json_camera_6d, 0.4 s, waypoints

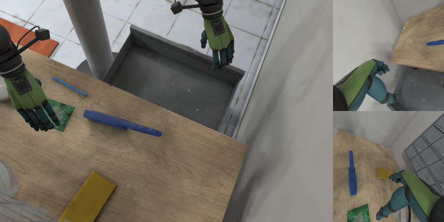R -334 -14 785, -5 35 93, 50 82 -28, 96, tips 15 -12 123, 21 106 124, 4 106 125, -13 107 122, -28 104 102. L 139 -176 898, -1 36 93, -41 -85 32, 72, tips 15 -3 124, 21 -90 126, 4 -91 125, -12 -91 122, -28 -96 107. Camera 1872, 5 -35 -93
{"right": {"position": [-0.334, -0.014, 0.785], "rotation": [0.864, -0.452, 0.220, 0.500, 0.820, -0.280], "gripper": 0.096, "thumb": [0.015, -0.012, 0.123], "index": [0.021, 0.106, 0.124], "middle": [0.004, 0.106, 0.125], "ring": [-0.013, 0.107, 0.122], "little": [-0.028, 0.104, 0.102]}, "left": {"position": [0.139, -0.176, 0.898], "rotation": [-0.912, 0.381, -0.152, -0.410, -0.853, 0.323], "gripper": 0.072, "thumb": [0.015, -0.003, 0.124], "index": [0.021, -0.090, 0.126], "middle": [0.004, -0.091, 0.125], "ring": [-0.012, -0.091, 0.122], "little": [-0.028, -0.096, 0.107]}}

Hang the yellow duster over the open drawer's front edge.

{"right": {"position": [-0.373, -0.011, 0.782], "rotation": [0.865, -0.452, 0.219, 0.499, 0.820, -0.279], "gripper": 0.096, "thumb": [0.015, -0.012, 0.123], "index": [0.021, 0.106, 0.124], "middle": [0.004, 0.106, 0.125], "ring": [-0.013, 0.107, 0.122], "little": [-0.028, 0.104, 0.102]}, "left": {"position": [0.073, -0.107, 0.885], "rotation": [-0.973, 0.227, -0.027, -0.219, -0.890, 0.400], "gripper": 0.051, "thumb": [0.015, -0.010, 0.124], "index": [0.021, -0.084, 0.126], "middle": [0.004, -0.084, 0.125], "ring": [-0.012, -0.083, 0.122], "little": [-0.027, -0.085, 0.109]}}
